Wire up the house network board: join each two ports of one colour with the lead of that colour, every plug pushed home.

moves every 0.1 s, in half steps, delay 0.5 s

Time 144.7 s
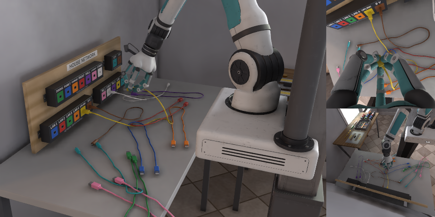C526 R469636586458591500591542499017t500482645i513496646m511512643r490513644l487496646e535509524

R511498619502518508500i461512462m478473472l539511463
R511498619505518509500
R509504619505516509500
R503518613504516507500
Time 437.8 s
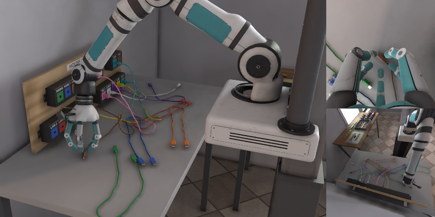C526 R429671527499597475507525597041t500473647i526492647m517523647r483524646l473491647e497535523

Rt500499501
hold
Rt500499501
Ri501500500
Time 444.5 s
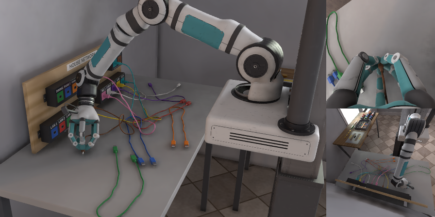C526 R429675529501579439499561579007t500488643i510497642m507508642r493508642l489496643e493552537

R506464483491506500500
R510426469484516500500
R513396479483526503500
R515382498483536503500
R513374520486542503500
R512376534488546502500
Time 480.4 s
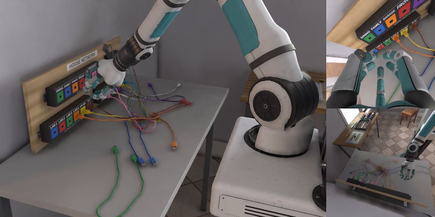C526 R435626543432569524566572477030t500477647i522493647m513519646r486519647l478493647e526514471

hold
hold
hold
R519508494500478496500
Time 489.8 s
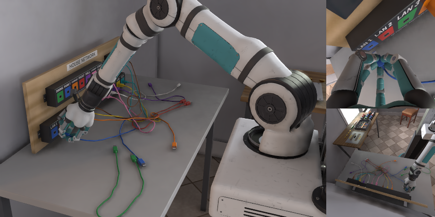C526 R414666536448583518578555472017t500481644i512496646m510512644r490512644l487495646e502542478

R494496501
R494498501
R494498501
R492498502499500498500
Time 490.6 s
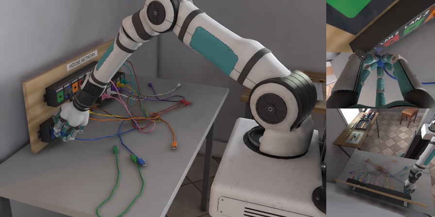C526 R409666537448583518579555473018t500481644i512496646m510512644r490512644l487495646e500545478

hold
R490498503500500500500
hold
Rt500526482i461513462m477469467r523470468l538513462
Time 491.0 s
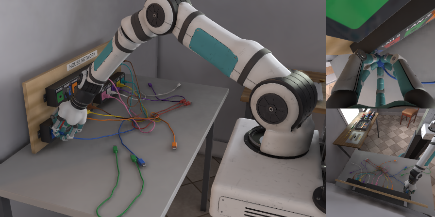C526 R408666538451586517581552472018t500482644i512496646m510513644r490513644l487496646e499547479

R492498502t500520487i468510473m481475477r518476478l531510474
R497498502t500507496i488504493m493491494r507491494l512504493
R502498499t500499500i500499500m500499500r499500500l500499500
R503498498502498503500m501500500
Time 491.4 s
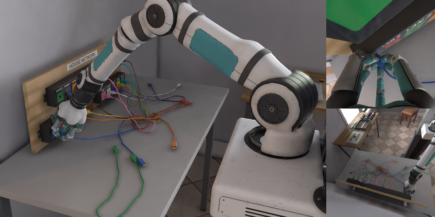C526 R408666538451586517581551472018t500482644i512496646m510513644r490513644l487496646e499547479

R503500498503500510500t500499500i500500499l500500499
R503500496504500511500t500499500i500500499m500500499r500500499l500500499
R503500498504500511500t500499500i499500499
R505502497504500511500t500499500
R505502497504500511500i498500499
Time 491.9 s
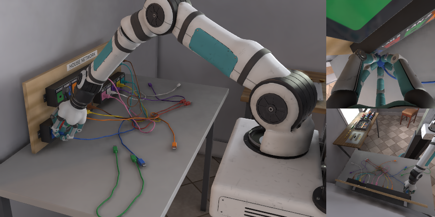C526 R408666538450585517580553473021t500481644i514495647m511514645r489514645l485495647e500546478

R505502497505500513500m499499500
R505500497505500513500
R505500497503500514500i497501498
R506500499503500514500m499500500
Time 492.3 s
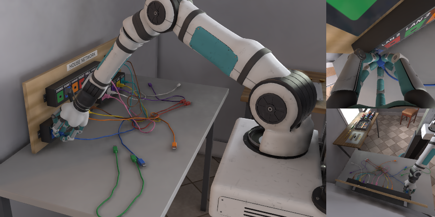C526 R408666537443580520576560474022t500480644i515495647m512514645r489515644l485495646e500545479

R506500499505500513500t500501500
R505500497507500517500t500502500i497502498
R507502496509500525500t500503500
R510504497511500533500t500503500
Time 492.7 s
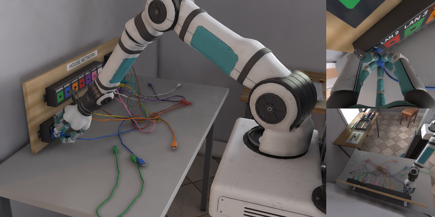C526 R409667537436573522569568476022t500479644i516495647m512514645r489515644l485495646e501544479

R511504496513502536500
R510502497513502532500i496501499
R506502499507500517500
R502500499501500506500m501500500
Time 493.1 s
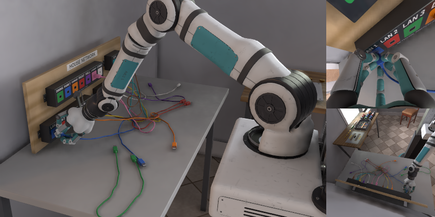C526 R409667537426563525559578479021t500481644i515495646m511514645r489515644l485495646e502546481

R502498499
Rl502500500
Rt500497503i499500500m500502502r499503503l500500501
R503496498t500500503i500499500m499500502r500501503
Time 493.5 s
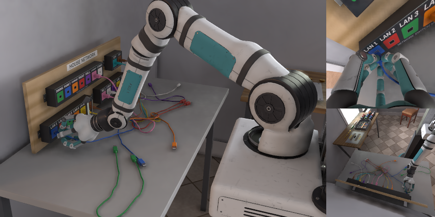C526 R410667537416545530542590485019t500483644i514496646m511514645r489515644l484495646e501551484

Rm498499502r501500502l500500499
Rt500504500m497497500r502497500l500500499
Rt500505500m497496500r503496500
Rt500504500m497496500r503496500
Rt500500499m497496500r503496500
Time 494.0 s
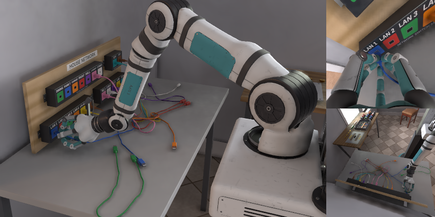C526 R411667537415544530541590485022t500482645i514496647m511515646r488516645l484495647e501551484

Rt500499499m497496500r503496500
Rm496495499r503496500
Rm499500499r503496500
Rr504495499
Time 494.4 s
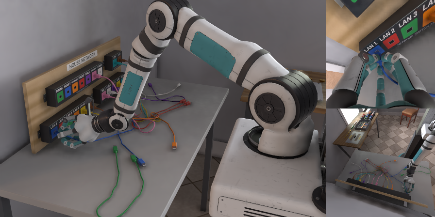C526 R411667537415544530541590485016t500484647i515495647m509512647r490514647l484495647e501551484

Ri500501500r505494501
Rt500507497i491503496m493491495r506492494l509503496
Rt500506497i492503496m493491495l508502496
hold
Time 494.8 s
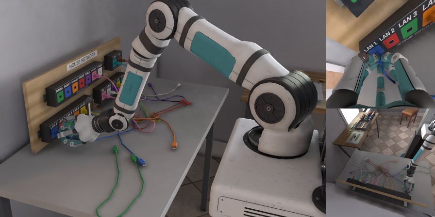C526 R411667537415544530541590485011t500483647i514495647m507509648r493509647l483495647e501551484

Rt500506497i491503495m494492495r506492493l507502496
Rt500507496i490504494m493491494r507491493l509502495
R496496500i489504494m493490494r507490493l510503495
R492496502t500508496i488504493m492489493r508489492l511503494
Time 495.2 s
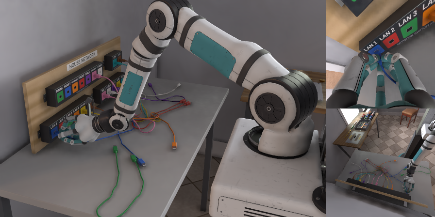C526 R411667536415544530541590485007t500484646i513495646m506507646r495508648l486496646e501551484

R489494504t500509496i487504493m491488492r509488491l512503494
R482494505t500510495i486505492m491487491r509487490l513503493
R474494507i485505491m490486490r510486489l514504492
R469492510t500511494i484505490m490485489r511484488l515504491
R461488512i483505489m489484488r511483487l516504490
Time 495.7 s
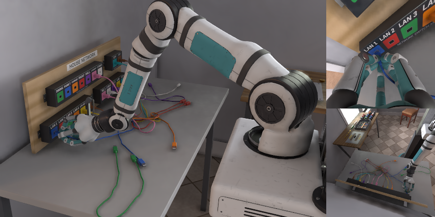C526 R411667537415544530542590485006t500485646i513496646m505507646r495508647l486496645e501551484

R461490512t500512493i482505488m489483487r512483486l517504490
R461490512t500513492i481505487m488482486r512482485l518504489
Ri480505487m488481485r513481484l519504488
Rt500514492i479506486m487480484r513480483l520504487
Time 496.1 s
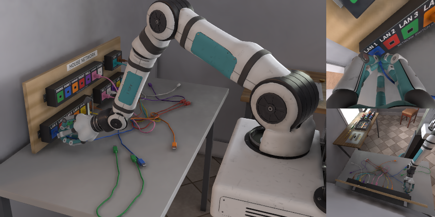C526 R409667537416545530542589484005t500486646i512496646m504507646r495508647l486497645e501552483

Ri478506485m486479483r514479482l521504486
R465492510i479505486m487480484r513479483l520504487
R474494507t500507496i488502492m493488491r507488490l512501493
R484496504t500496500i501498499m503502499r497502498l499497500
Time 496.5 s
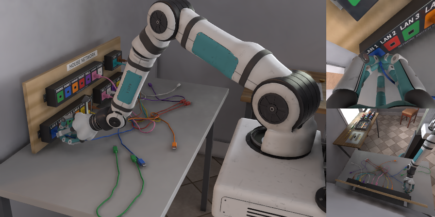C526 R409667537416546530543589484005t500487645i512497645m504508645r495509646l486498644e501552483

R495498503t500490502i509496501m509510501r492509500l492495502
R503498498t500489502i510495502m510511502r490510501l491494503
R508498498t500491502i510495502m511511503r490510502l491494503
R513496495t500497500i505498501m506507501r495505501l496498501
R519492494i501500500r499501500l499500500
R525484491499500494500t500501500m501502500r501499500
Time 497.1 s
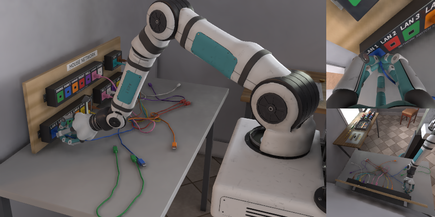C526 R409667537416545530542589485008t500486645i514497645m505509645r495510645l485498644e501551483

R536462487491500475500l501501500
R545436482486500462500i499500500
R548416483488500466500m498499500
R546410484490500474500m498498500
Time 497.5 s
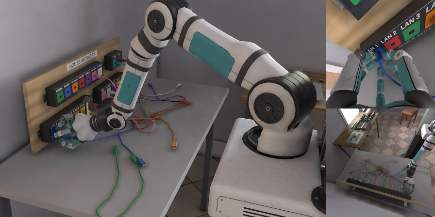C526 R410666537415544530541590485033t500476647i523493647m515520647r485520647l477492647e502550484

R542400486495500482500
R541388487497500490500m499498500
R534396488
R528416489
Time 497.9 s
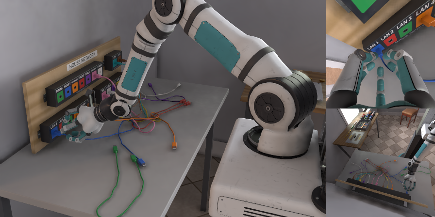C526 R418657534425561526557579480033t500477647i522493647m516521647r486519647l478493647e509532477

R517450493
R506480499
hold
hold
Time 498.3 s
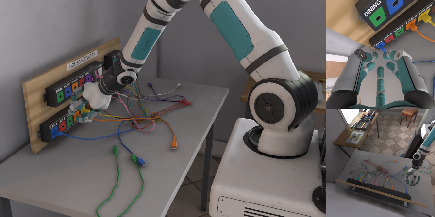C526 R427635531432569524565572477031t500477647i522493647m514519647r486519647l478493647e521515467

hold
R503496498 B500497500
B500491500
B500484500
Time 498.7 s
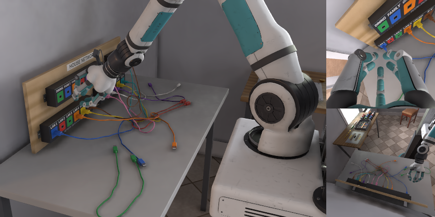C526 R430627530432570524566572476030t500477647i522493647m514519647r486518647l478493647e525511464

B500476500
B500468500
B500461500
B501455500
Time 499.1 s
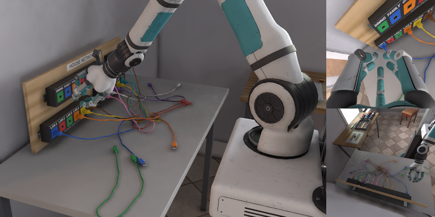C526 R430626530432570524566572477030t500477647i522493647m514519647r486518647l478493647e525511466

B501449501
B500444501
B500439500
B500435500
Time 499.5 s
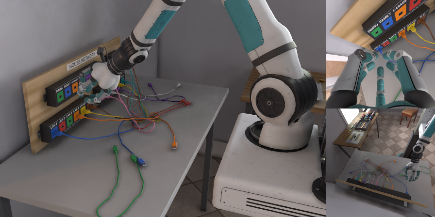C526 R434627541432570524566572477030t500477647i522493647m514519647r486518647l478493647e530511478

B500433500
B500431500
B501429501
B501429501
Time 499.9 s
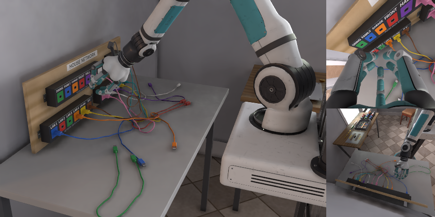C526 R442627563432570524566572477030t500477647i522493647m514519647r486518647l478493647e538511501

B500429500
B500431500
B500433501
B501436500
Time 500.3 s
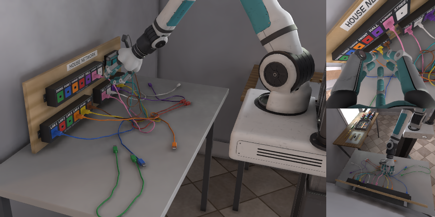C526 R452627591432570524566572477030t500477647i522493647m514519647r486518647l478493647e548511529

B501440500
B500445500
B500450501
B500456500
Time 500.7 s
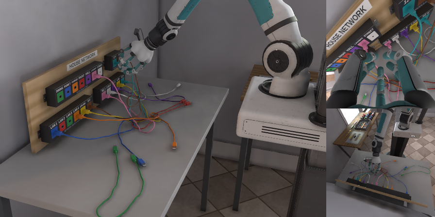C526 R462627620432570524566572477030t500477647i522493647m514519647r486518647l478493647e558511558

B500462500
B500469500
B500477500
B500485500
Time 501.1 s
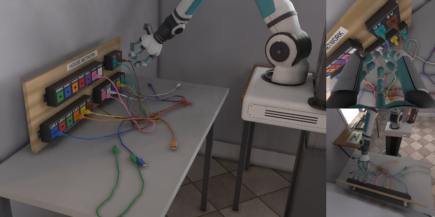C526 R470627644432570524566572477030t500477647i522493647m514519647r486518647l478493647e565511581

B500492500
hold
hold
hold
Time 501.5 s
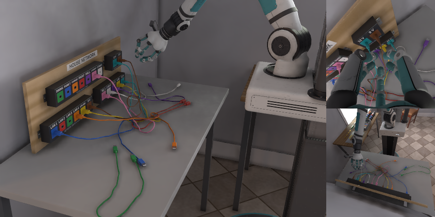C526 R475627659432570523566572477030t500477647i522493647m514519647r486518647l478493647e570511594

hold
hold
R499498487498482497500
R495498471499464494500
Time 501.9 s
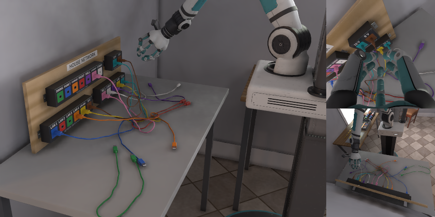C526 R476627662432570524566572477030t500477647i522493647m514519647r486518647l478493647e571511596

R497498465500458491500
R494498456499446487500
R491498443500430484500
R491500434501418481500
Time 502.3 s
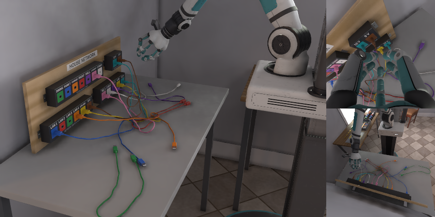C526 R476627661432570522566572478030t500477647i522493647m514519647r486518647l478493647e571511597

R489498426505410481500
R486498421510404481500
R484498417514402483500
R483498416516402484500
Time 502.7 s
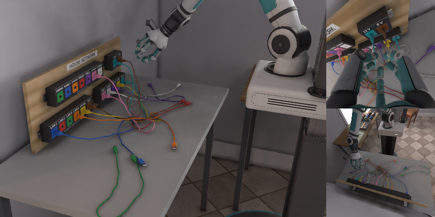C526 R474627652435576497576565505030t500477647i522493647m514519647r486518647l478493647e569513599

R483498416518402488500
R484498417519404494500
R486500416520404498500
R486498414521404500500
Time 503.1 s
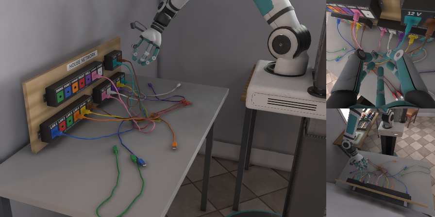C526 R472627635461585465563553557030t500477647i522493647m514519647r486518647l478493647e560520600

R486500414520404503500
R486500414517404506500
R489500415511404508500
R489498415507404508500
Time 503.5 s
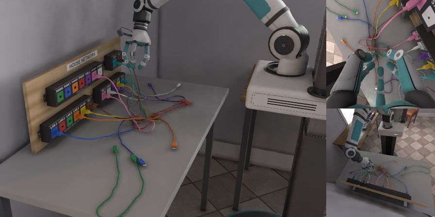C526 R469627617496592462509538592030t500477647i522493647m514519647r486518647l478493647e550524592

R489498415503402505500
R489500415501402502500
R489500415500402500500
R489500415500402500500
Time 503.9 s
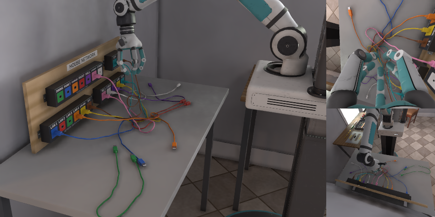C526 R466628598515597481442524578030t500477647i522493647m514519647r486518647l478493647e545524580

R489500415498402501500
R490500416498402501500
R490498416500402500500
R492498415500402500500
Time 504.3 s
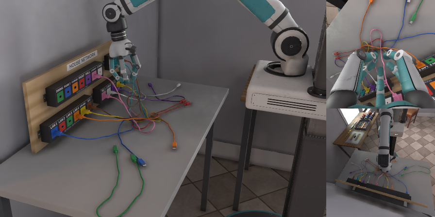C526 R464628580521598497404521518030t500477647i522493647m514519647r486518647l478493647e543524568

R492500415498402501500
R493502417498402501500
R491506418500402500500
R493530426500412500500
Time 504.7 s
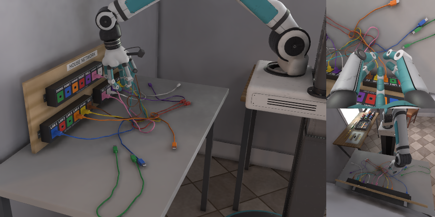C526 R461629561518598511417521448030t500477647i522493647m514519647r486518647l478493647e542523556

R495574441500432500500
R497608463498456501500
R500624484498480501500
R502616499
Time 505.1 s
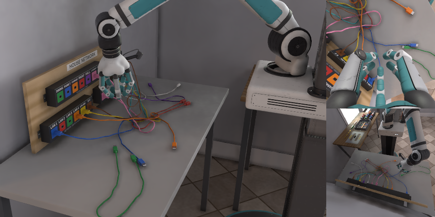C526 R458629543505598520475521406030t500477647i522493647m514519647r486518647l478493647e545522547

R505594504
R504566503
R504540503
R503522501
